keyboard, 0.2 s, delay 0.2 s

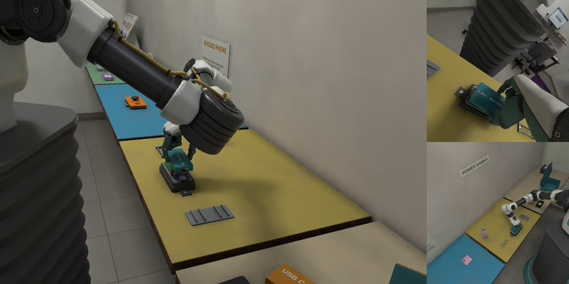R -72 425 892, 0 100 1, -94 0 -34, 30, tips 15 15 124, 15 76 125, 6 45 62, -10 42 56, -22 42 51. Base. Camera 1381, 2 39 92, 100 -6 0

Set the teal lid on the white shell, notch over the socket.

> x15
